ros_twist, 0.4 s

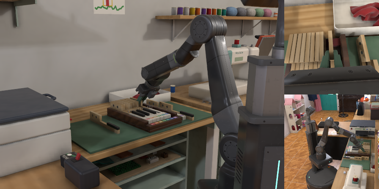R 564 359 76, 48 42 -77, 66 -75 0, 12. Base. Camera -905 351 469, 97 0 -24, 0 -100 0

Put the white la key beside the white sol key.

twist: {linear: {x: -0.001, y: 0.002, z: -0.003}, angular: {x: 0.00, y: 0.00, z: 0.00}}
gripper: {position: 0.027}
cmd_vel: {linear: {x: 0.000, y: 0.000}, angular: {z: 0.000}}
